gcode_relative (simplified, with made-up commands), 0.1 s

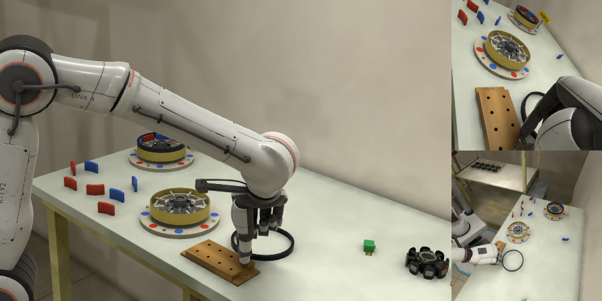R 531 34 893, 0 0 -100, 40 92 0, 0, tips 21 50 177, 22 83 178, 9 61 105, -14 57 94, -30 56 84. Base. Camera 12 -907 1544, 41 83 -37, 90 -43 4

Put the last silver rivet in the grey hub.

G91 G1 X0.0 Y0.0 Z0.0 A0.0 B0.0 C0.0 S0.0
M100 (thumb) 0.1 3.3 0.1
M100 (index) 0.1 -2.6 0.1
